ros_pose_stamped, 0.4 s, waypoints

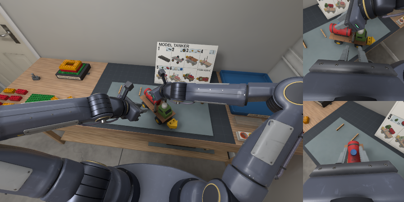R 518 64 981, 54 53 -65, 71 -71 1, 34. L 371 92 1024, 55 -44 -71, -63 -78 0, 27. Base. Camera 47 10 1502, 61 8 -79, 12 -99 0
right_pose: {position: {x: 0.5180, y: 0.0637, z: 0.9805}, orientation: {x: -0.838, y: -0.349, z: -0.390, w: 0.156}}
right_gripper: {position: 0.0342}
left_pose: {position: {x: 0.3710, y: 0.0924, z: 1.0244}, orientation: {x: 0.872, y: -0.307, z: 0.360, w: 0.127}}
left_gripper: {position: 0.0273}
base: {forward: 0.0000, left: 0.0000, turn_left: 0.000}

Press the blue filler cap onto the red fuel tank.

right_pose: {position: {x: 0.5551, y: 0.0366, z: 1.0189}, orientation: {x: -0.849, y: -0.328, z: -0.388, w: 0.143}}
left_pose: {position: {x: 0.3702, y: 0.0919, z: 1.0246}, orientation: {x: 0.872, y: -0.307, z: 0.361, w: 0.127}}
left_gripper: {position: 0.0686}
base: {forward: -0.0001, left: -0.0002, turn_left: 0.000}
